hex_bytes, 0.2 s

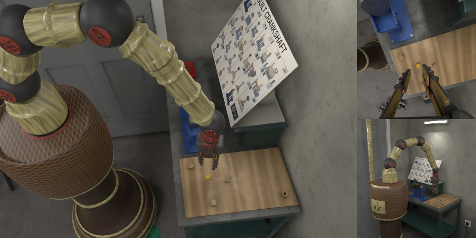R 46 956 456, -2 100 1, 99 2 -16, 34. Base. Camera 1096, -6 82 57, 100 7 0

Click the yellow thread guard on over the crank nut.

7948259E9800800800BE6800800800
